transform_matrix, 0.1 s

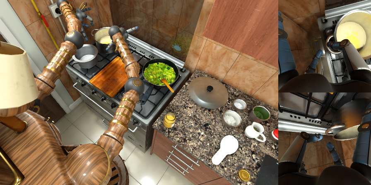R 899 354 1056, 57 38 -73, 15 82 54, 28, tips 0 -24 179, 143 0 160, 0 23 179, -146 0 158. L 864 695 1060, 52 -11 -85, 41 -84 36, 28, tips 0 24 179, 146 0 157, 0 -23 179, -145 0 158. Camera 120 -443 1946, 43 35 -83, 62 -79 -1
right matrix: -0.810 0.155 0.565 0.899 0.421 0.825 0.377 0.354 -0.408 0.544 -0.733 1.056; gripper: 0.028; thumb: 0.000 -0.024 0.179; index: 0.143 0.000 0.160; middle: 0.000 0.023 0.179; ring: -0.146 0.000 0.158
left matrix: 0.750 0.413 0.517 0.864 0.538 -0.835 -0.113 0.695 0.385 0.363 -0.849 1.060; gripper: 0.028; thumb: 0.000 0.024 0.179; index: 0.146 0.000 0.157; middle: 0.000 -0.023 0.179; ring: -0.145 0.000 0.158

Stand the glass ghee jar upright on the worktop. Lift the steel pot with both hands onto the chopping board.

right matrix: -0.808 0.153 0.569 0.899 0.422 0.824 0.378 0.354 -0.411 0.546 -0.730 1.052; index: 0.147 0.000 0.156; middle: 0.000 0.024 0.179
left matrix: 0.749 0.413 0.519 0.864 0.537 -0.836 -0.110 0.693 0.388 0.361 -0.848 1.057; thumb: 0.000 0.024 0.178; middle: 0.000 -0.024 0.179; ring: -0.146 0.000 0.158
